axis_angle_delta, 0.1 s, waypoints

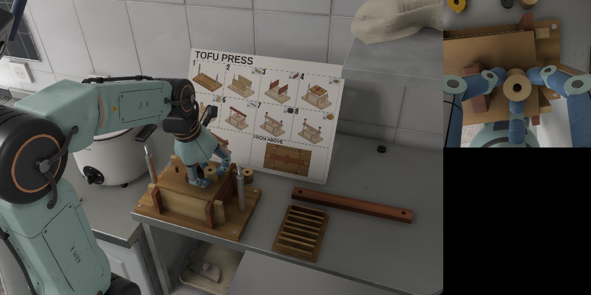R 333 52 121, 28 -2 -96, -31 -95 -7, 26, tips 0 -22 146, 18 10 146, -18 10 146. Base. Camera -167 -479 774, 56 54 -63, 64 -76 -9

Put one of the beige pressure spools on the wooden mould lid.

position: 0.0 0.0 0.1; rotation: 0.82 0.56 -0.07 0.5; gripper: 3.5; thumb: 0.0 -0.5 0.0; index: 0.3 0.2 0.0; middle: -0.4 0.2 0.0
base: 0.0 0.0 0.0
